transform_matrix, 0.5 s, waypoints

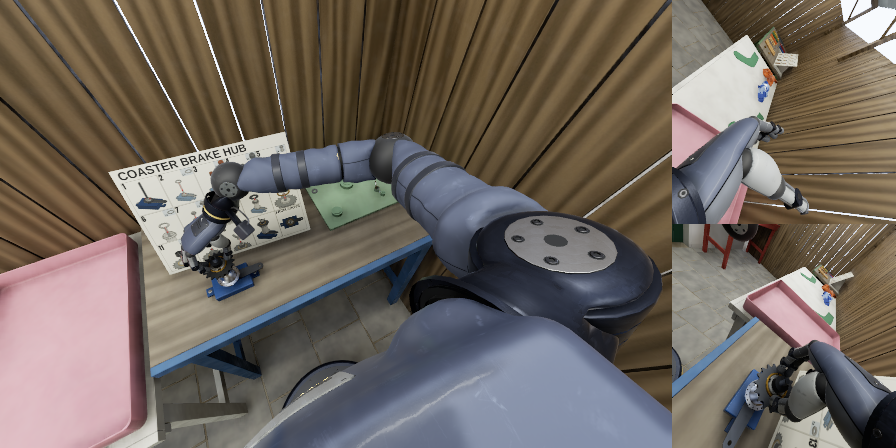R 497 25 984, 0 4 -100, 7 100 4, 35, tips 15 22 124, 24 71 125, 7 72 126, -10 40 63, -21 39 57. L 477 443 1339, 100 1 7, -2 -92 40, 96, tips 15 12 123, 21 -106 124, 4 -106 125, -13 -107 122, -28 -104 102. Base. Head -36 55. Camera 109 -43 1519, 47 -34 -82, -59 -80 0
right matrix: -0.997 0.074 0.002 0.497 0.074 0.997 0.035 0.025 0.000 0.035 -0.999 0.984; gripper: 0.035; thumb: 0.015 0.022 0.124; index: 0.024 0.071 0.125; middle: 0.007 0.072 0.126; ring: -0.010 0.040 0.063; little: -0.021 0.039 0.057
left matrix: -0.067 -0.021 0.998 0.477 0.399 -0.917 0.008 0.443 0.915 0.398 0.069 1.339; gripper: 0.096; thumb: 0.015 0.012 0.123; index: 0.021 -0.106 0.124; middle: 0.004 -0.106 0.125; ring: -0.013 -0.107 0.122; little: -0.028 -0.104 0.102
base: 0.000 0.000 0.000
head: -0.636 0.953

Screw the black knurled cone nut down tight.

right matrix: -0.903 -0.429 -0.017 0.497 -0.429 0.903 0.033 0.025 0.001 0.037 -0.999 0.985; gripper: 0.020; thumb: 0.015 0.029 0.124; index: 0.024 0.062 0.126; middle: 0.006 0.063 0.126; ring: -0.010 0.040 0.065; little: -0.021 0.039 0.060
left matrix: -0.067 -0.021 0.998 0.476 0.399 -0.917 0.008 0.444 0.914 0.399 0.069 1.339
head: -0.634 0.954
